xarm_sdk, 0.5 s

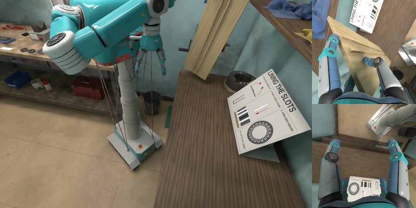R 402 -124 1282, 0 0 -100, 0 100 0, 126, tips 0 -73 123, 72 0 123, 0 72 123, -72 0 123. L 341 411 1461, 53 10 -84, 12 -99 -5, 3, tips 0 4 122, 75 0 122, 0 -12 123, -84 0 118. Base. Camera 804 -490 1605, -50 50 -71, 69 73 3
right.set_servo_cartesian([401.8, -123.5, 1282.2, -179.8, -0.2, -180.0])
right.set_gripper_position(850)
right.move_thumb(0.0, -72.6, 123.2)
right.move_index(72.4, 0.0, 123.3)
right.move_middle(0.0, 72.4, 123.3)
right.move_ring(-72.4, 0.0, 123.3)
left.set_servo_cartesian([341.2, 410.6, 1461.1, -176.8, -32.8, 5.2])
left.set_gripper_position(23)
left.move_thumb(0.0, 4.3, 121.9)
left.move_index(74.9, 0.0, 122.0)
left.move_middle(0.0, -12.5, 122.6)
left.move_ring(-84.2, 0.0, 118.1)
base.move(0.0, 0.0, 0.0)

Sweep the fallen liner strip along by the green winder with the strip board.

right.set_servo_cartesian([401.7, -123.8, 1282.2, -179.9, -0.2, -180.0])
right.move_thumb(0.0, -72.5, 123.2)
right.move_index(72.3, 0.0, 123.3)
right.move_middle(0.0, 72.3, 123.3)
right.move_ring(-72.3, 0.0, 123.3)
left.set_servo_cartesian([315.3, 458.0, 1463.0, -175.0, -31.8, 14.1])
left.set_gripper_position(0)
left.move_thumb(0.0, -17.8, 103.9)
left.move_index(75.0, 0.0, 121.9)
left.move_middle(0.0, 22.4, 92.6)
left.move_ring(-84.3, 0.0, 118.3)
base.move(0.2, 0.0, 0.0)
